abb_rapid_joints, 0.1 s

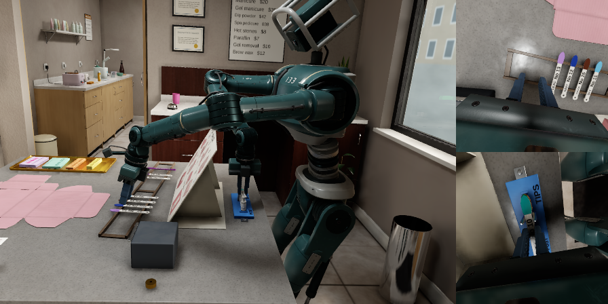R joints 93 -1 -123 116 -100 64 29, 245 4 65, -1 -9 -100, -100 0 1, 13. L joints 88 24 -113 64 -91 55 -142, 628 173 99, 27 -3 -96, -10 -100 0, 28. Torso joints 451. Base. Camera 375 1177 547, -6 -96 -28, -100 4 5
T_ROB_R: MoveAbsJ [92.8,-1.3,-123.3,116.4,-99.9,63.6,28.7], vmax, fine, tool0;
T_ROB_R: g_MoveTo 12.7;
T_ROB_L: MoveAbsJ [87.9,23.9,-112.7,63.7,-90.9,55.1,-142.4], vmax, fine, tool0;
T_ROB_L: g_MoveTo 28.4;
Set_torso [450.7];
Set_base [0.0,0.0,0.0];

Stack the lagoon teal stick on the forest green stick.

T_ROB_R: MoveAbsJ [92.1,-1.8,-124.0,115.5,-100.4,63.5,28.7], vmax, fine, tool0;
T_ROB_R: g_MoveTo 0.4;
Set_base [-0.1,0.0,0.0];
